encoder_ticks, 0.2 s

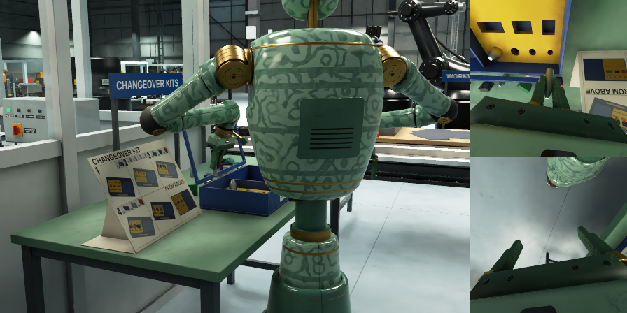R joints 30 61 -60 123 83 -99 87, 303 -278 104, 0 0 -100, 0 100 0, 110. L joints 35 53 -61 132 83 -129 157, 333 265 163, 22 23 -95, -70 71 1, 15. Torso joints 456. Base. Camera -1402 441 504, 97 -14 -17, -14 -99 -1
2393,2743,1361,3449,2990,926,3040,110,2448,2655,1357,3555,2992,575,3832,15,456,0,0,2048

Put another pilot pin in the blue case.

2392,2742,1361,3449,2988,927,3040,110,2403,2615,1348,3501,2907,576,3874,0,456,0,0,2048
